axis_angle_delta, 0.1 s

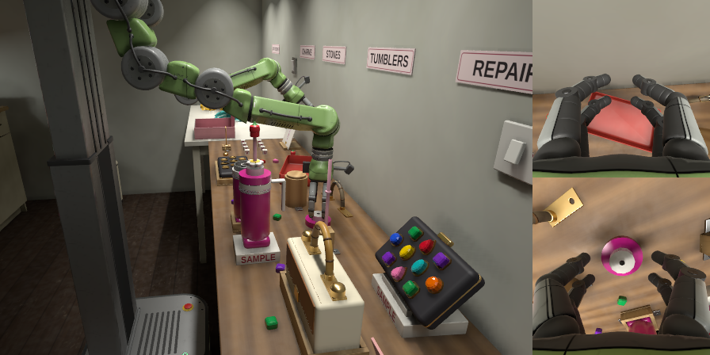R 582 -225 57, 0 0 -100, -35 -94 0, 86, tips 18 -51 146, 18 51 147, -18 51 147, -18 -51 147. L 679 200 240, 71 -7 -70, -9 -100 0, 30, tips 18 23 147, 18 -23 147, -18 -23 147, -18 23 147. Base. Camera 272 -1171 513, 15 93 -35, 99 -16 0

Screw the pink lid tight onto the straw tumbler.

right position: 0.0 -0.1 -2.0; rotation: 0.63 -0.78 0.00 0.5; thumb: 0.0 0.0 0.0; index: 0.0 0.0 0.0; middle: 0.0 0.0 0.0; ring: 0.0 0.0 0.0
left position: 0.0 0.0 0.0; rotation: 0.04 -1.00 -0.07 0.1; gripper: 3.0; thumb: 0.0 0.0 0.0; index: 0.0 0.0 0.0; middle: 0.0 0.0 0.0; ring: 0.0 -0.1 0.0
base: 0.0 0.0 0.0
